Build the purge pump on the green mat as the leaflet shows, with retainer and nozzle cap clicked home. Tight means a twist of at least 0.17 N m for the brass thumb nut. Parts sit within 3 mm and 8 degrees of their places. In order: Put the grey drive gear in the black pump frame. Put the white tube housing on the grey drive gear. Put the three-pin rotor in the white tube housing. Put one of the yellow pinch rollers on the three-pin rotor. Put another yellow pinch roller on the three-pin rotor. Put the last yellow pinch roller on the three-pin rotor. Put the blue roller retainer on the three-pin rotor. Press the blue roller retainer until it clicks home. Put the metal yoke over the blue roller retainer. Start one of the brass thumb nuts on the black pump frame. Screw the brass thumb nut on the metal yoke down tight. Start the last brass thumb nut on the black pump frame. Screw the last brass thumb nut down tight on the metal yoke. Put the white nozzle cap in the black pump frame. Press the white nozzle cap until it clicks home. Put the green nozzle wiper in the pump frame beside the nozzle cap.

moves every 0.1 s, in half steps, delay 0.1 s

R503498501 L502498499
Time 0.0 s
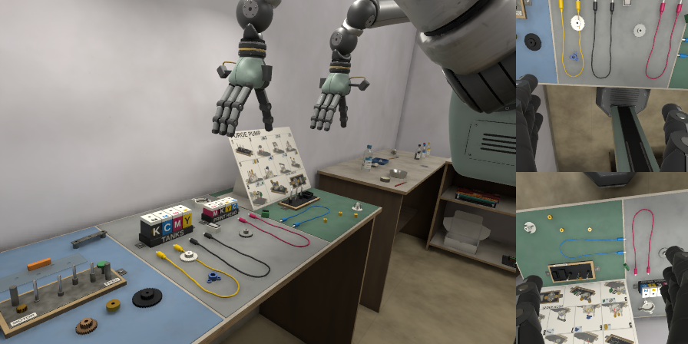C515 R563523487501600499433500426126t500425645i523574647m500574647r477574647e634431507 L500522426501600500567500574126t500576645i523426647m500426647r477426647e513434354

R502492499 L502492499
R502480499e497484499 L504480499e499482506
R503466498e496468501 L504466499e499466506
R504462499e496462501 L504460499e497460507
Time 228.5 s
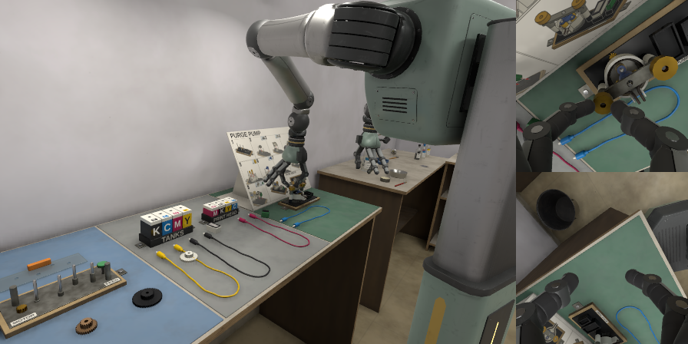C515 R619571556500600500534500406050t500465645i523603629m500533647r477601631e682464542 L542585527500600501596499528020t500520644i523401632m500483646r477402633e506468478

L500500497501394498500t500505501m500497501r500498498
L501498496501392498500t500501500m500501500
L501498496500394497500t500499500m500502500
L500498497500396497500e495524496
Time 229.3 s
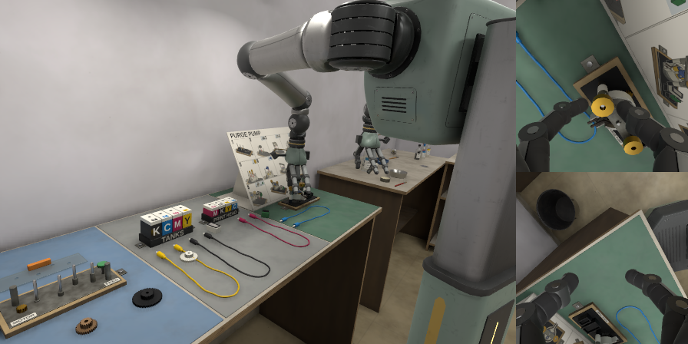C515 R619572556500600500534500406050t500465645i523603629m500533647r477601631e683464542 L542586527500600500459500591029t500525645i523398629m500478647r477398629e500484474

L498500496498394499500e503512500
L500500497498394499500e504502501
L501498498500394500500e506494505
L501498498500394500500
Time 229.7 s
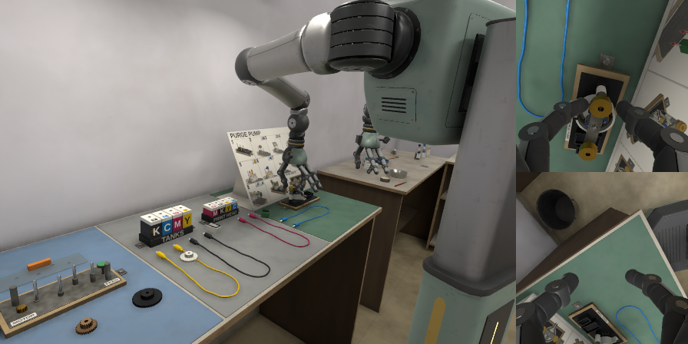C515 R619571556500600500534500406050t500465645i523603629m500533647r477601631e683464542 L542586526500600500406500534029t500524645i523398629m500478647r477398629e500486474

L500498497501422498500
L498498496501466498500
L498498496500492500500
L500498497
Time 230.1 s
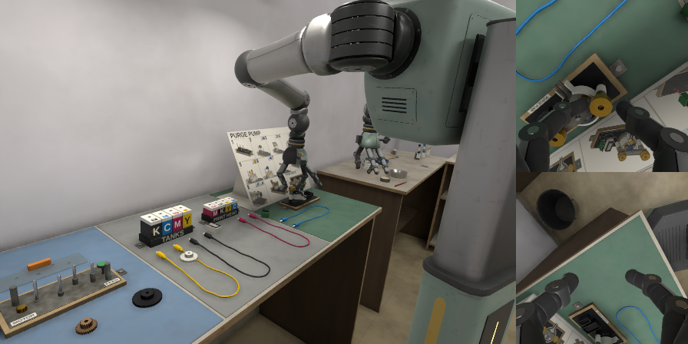C515 R619571556500600500534500406050t500465645i523603629m500533647r477601631e683464542 L542586526500600500401500489029t500524645i523398629m500478647r477398629e500488473

Lm500501500
L501500498500502500500t500496500m500505500
L501502498500506500500t500495500m500506500
L501504498500508500500t500495500m500506500
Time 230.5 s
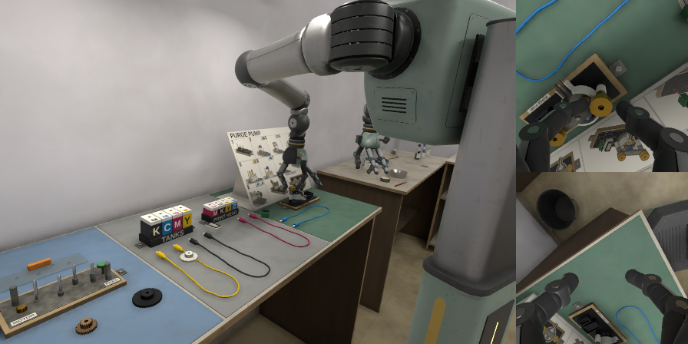C515 R619571556500600500534500406050t500465645i523603629m500533647r477601631e683464542 L542586527500600500401500490025t500523645i523398629m500480647r477398629e501488474

L498502499500506500500t500495500m500501499
L500500497500506500500t500494498i500501501m500511496r500501501
L500498497501508498500t500485494i500503503m500526488r500503503
L500498497501512498500t500477489i500506505m500538479r500506505
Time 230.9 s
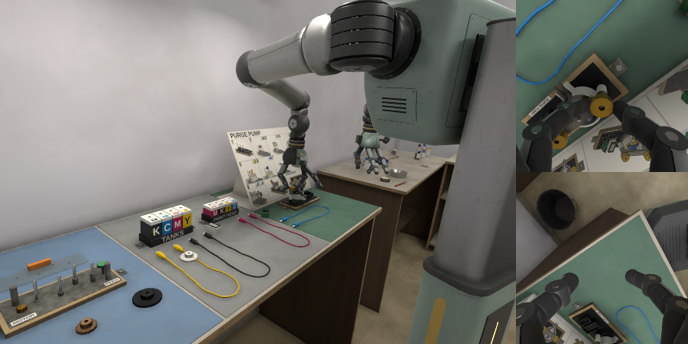C515 R619571556500600500534500406050t500465645i523603629m500533647r477601631e683464542 L542586527500600500400500494021t500520645i523398629m500481647r477398629e501488474

L500498497500516500500t500475487i500506505m500539477r500506505e503490502
L498498499500522500500t500474487i500506505r500506505
L498498499502528501500i500506505r500506505
L500498497502532501500t500475488i500507505r500507505
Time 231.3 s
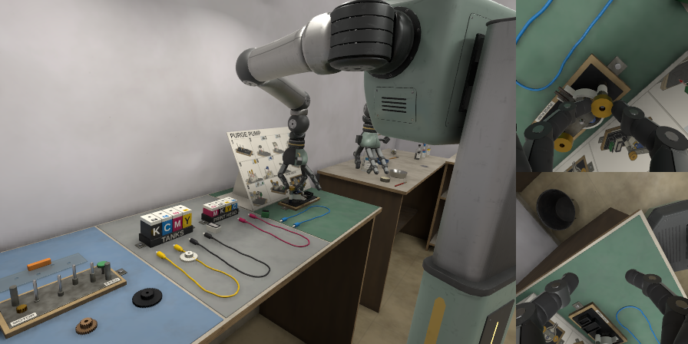C515 R619571556500600500534500406050t500465645i523603629m500533647r477601631e682464542 L542586527501600500400501507018t500519644i523404634m500483646r477404634e501486474

L500498497500534500500i500507504r500507504
L498498499500534500500i500507504r500507504
L498498499500534500500i500507504r500507504
L500498497500534503500i500507504m500539477r500507504
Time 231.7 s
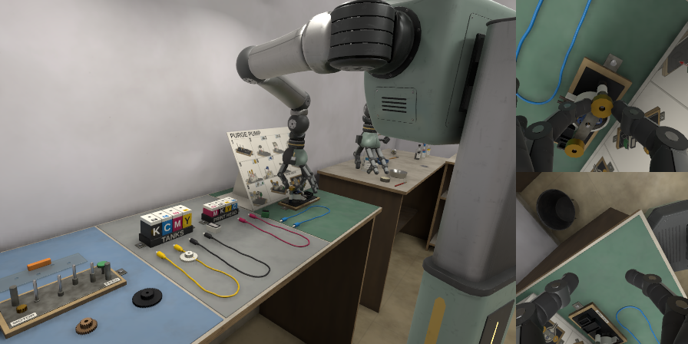C515 R619572556500600500534500406050t500465645i523603629m500533647r477601631e682464542 L543587527501600500406501534017t500518644i523413641m500483646r477413640e501484475

L500498497500534503500i500506503r500507503
L498498499500526500500
Li500503501r500504502
hold
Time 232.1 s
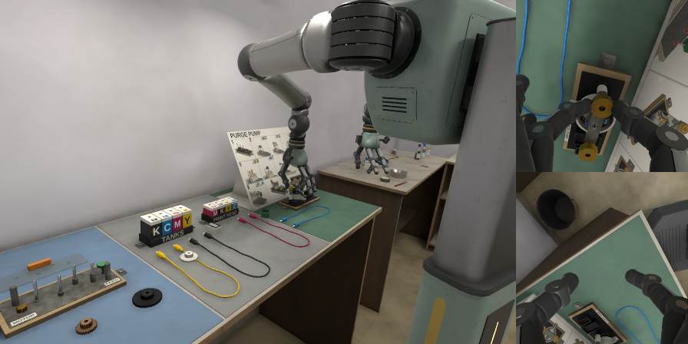C515 R619571556500600500534500406050t500465645i523603629m500533647r477601631e682464542 L543587527500600500414500552018t500518644i523419644m500483646r477421644e502483475

hold
L498496496t500482492i500501500m500529486
Lt500495498i500499500m500509497r500499500
L498496499t500501500i500499500m500500501r500499499
Lm500500499
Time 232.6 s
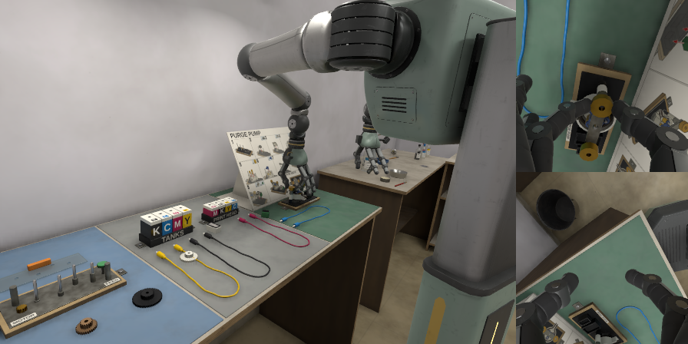C515 R619572556500600500534500406050t500465645i523603629m500533647r477601631e682464542 L543586527500600500415500552019t500519644i523421644m500482647r477422645e501483475

L498496496t500501500m500500499
L499496494t500501500
L498486496t500503500m500498500
L500476497t500507500i500491495m500495500r500491496
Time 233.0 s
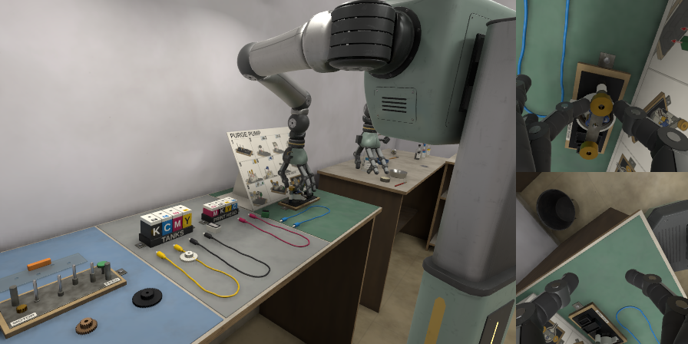C515 R619572556500600500534500406050t500465645i523603629m500533647r477601631e682464542 L542586527500600500415500552023t500521644i523421645m500480647r477422644e501482475

L500466497t500505500i500486492m500494499r500484491
L501460496i500483489m500497500r500484490
L500464497i500487491r500487491e500470500
L501476496i500490493r500490493e504472505
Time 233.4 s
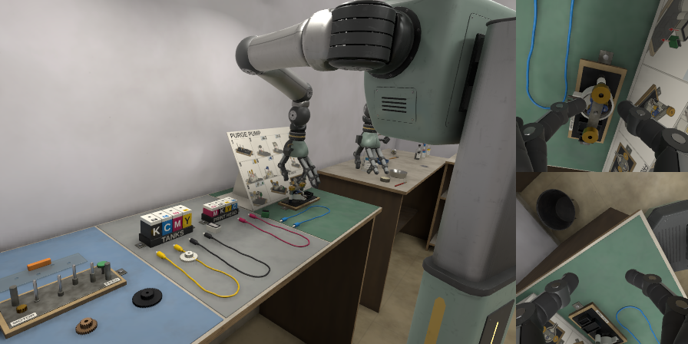C515 R619572556500600500534500406050t500465645i523603629m500533647r477601631e683464542 L542578527500600500415500552033t500526645i523404634m500475647r477405635e500477475

L500486497i500494495r500493495e505484504
hold
Li500498498
Li500496497r500499499
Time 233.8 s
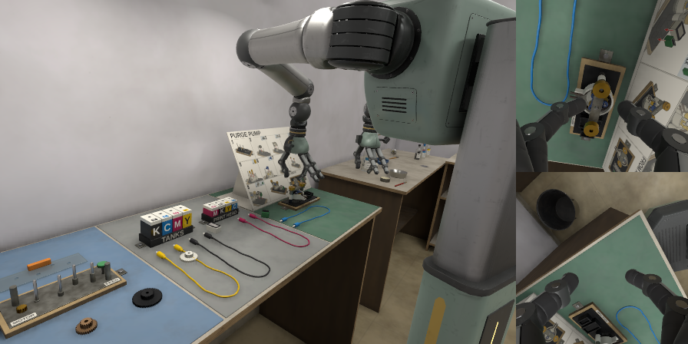C515 R619571556500600500534500406050t500465645i523603629m500533647r477601631e683464542 L542576527500600500415500552033t500526645i523400632m500475647r477398630e500474475

B500501501
Li500498498 B496507509
B490518525
B483530541
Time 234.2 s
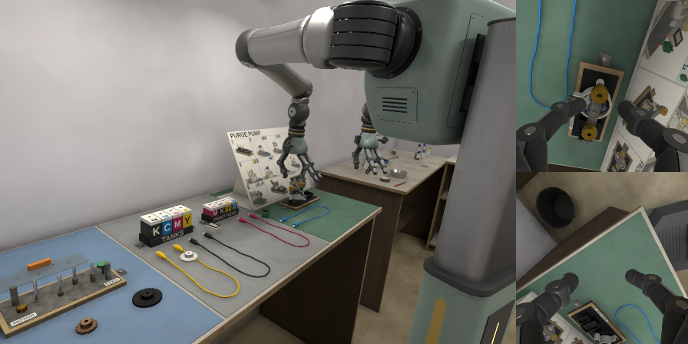C515 R616572555499600500536500407050t500465645i523603629m500533647r477601631e681464542 L540576524500600499414500551033t500526645i523397629m500475647r477399630e499474473

B478540555
B474545563
B473546565
B475544561
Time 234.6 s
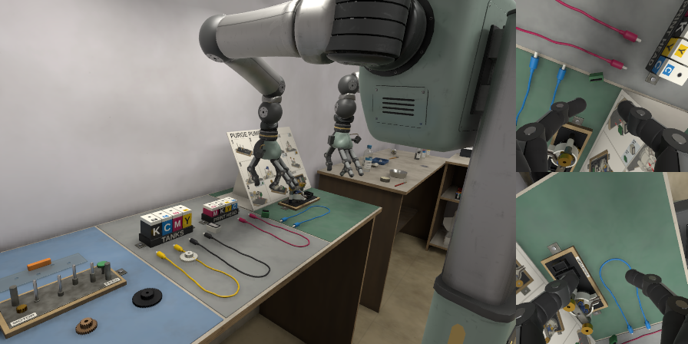C515 R576571531500600501554500416050t500465645i523603629m500533647r477601631e642464533 L508576486501600500406501533033t500526645i523397629m500475647r477399630e478474427

B478539554
B483530542
B490517526
B497506510
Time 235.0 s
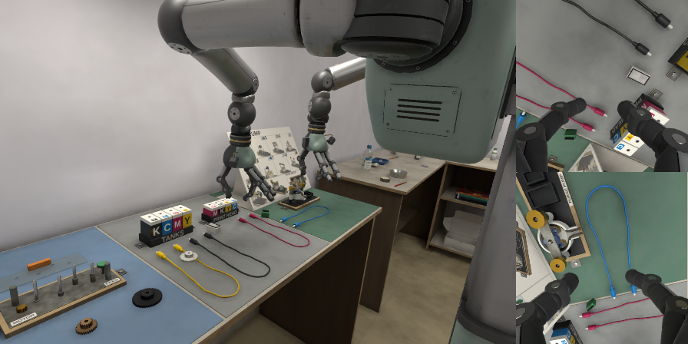C515 R555571512500600501564501423050t500465645i523603629m500533647r477601631e620464522 L493576459501600501402500520033t500526645i523397629m500475647r477399630e471475397

hold
hold
hold
hold
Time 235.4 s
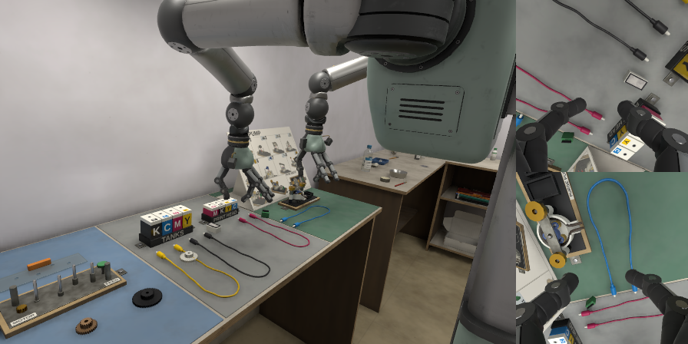C515 R555572515500600500564500423050t500465645i523603629m500533647r477601631e619464523 L493576461500600500402500520033t500526645i523397629m500475647r477399630e471475397

hold
hold
hold
hold
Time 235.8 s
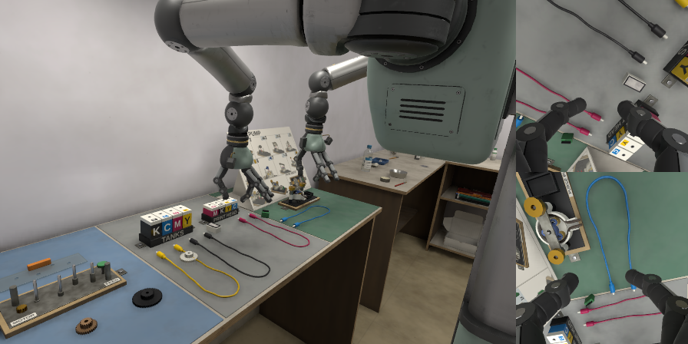C515 R555571513500600500564500423050t500465645i523603629m500533647r477601631e619464523 L493576459500600500402500520033t500526645i523397629m500475647r477399630e471474397

hold
R484498486500498500500t500499500m500501500 L497482492
R466498472500496500500 L493468481e492468488
R444500460500494500500 L478474457e480460468
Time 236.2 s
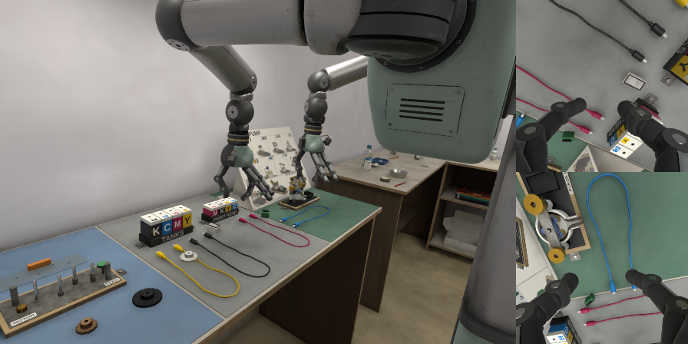C515 R551572511500600500565500424051t500465645i523603629m500533647r477601631e615464523 L492573459500600500402500520033t500526645i523397629m500475647r477399630e470471395

R426502450502492499500 L464486433e468474447
R413502442502492499500 L452494414e461484428
R405504437500490500500 L449498405e458490413
R404504435500490500500 L449498402
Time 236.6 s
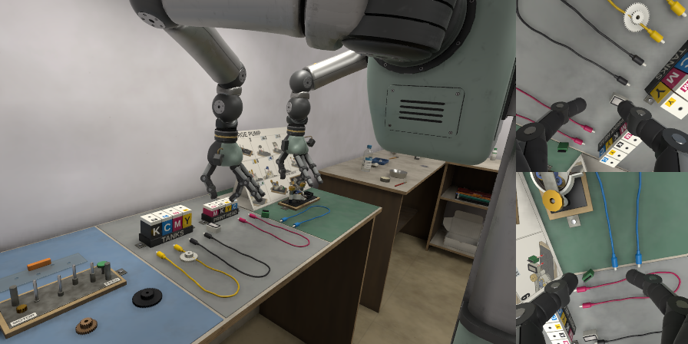C515 R536573502500600500569500428051t500465645i523603629m500534647r477601631e600464521 L484571445500600500402500520033t500526645i523397629m500475647r477399630e464467385

R404504435500490500500e394504463 L449498402
R405502437499490503500e398502456 L450498404
R405504437499490503500e400508448 L450498404
R405504437500490500500e403516441 L450500404e486512400
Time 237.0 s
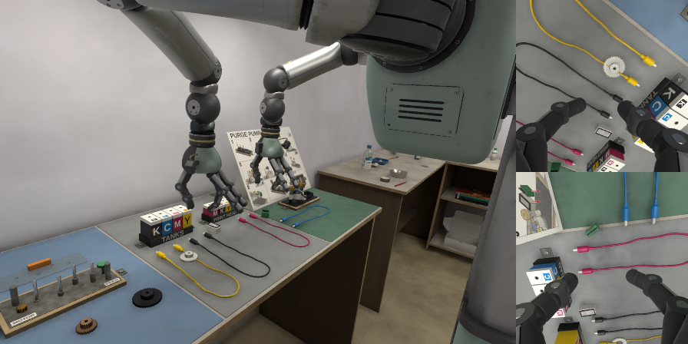C515 R511574486500600500575500434051t500465645i523603629m500534647r477601631e572465510 L472571421500600500402500520033t500526645i523397629m500475647r477399630e456465358

R405502437500490500500 L450498406
R405504437501490502500 L455500415
R408506438501490502500 L464498428
R413520442500490500500 L475498450
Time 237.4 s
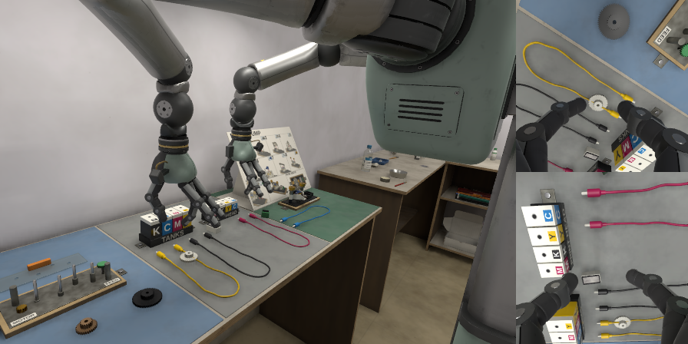C515 R492575474500600500579500439051t500465645i523603629m500534647r477601631e557468499 L462571404500600501402500520033t500526645i523397629m500475647r477399630e455467341

R424538451500492500500 L485498469
R454560472 L496498486
R485574491499498503500
R500564500
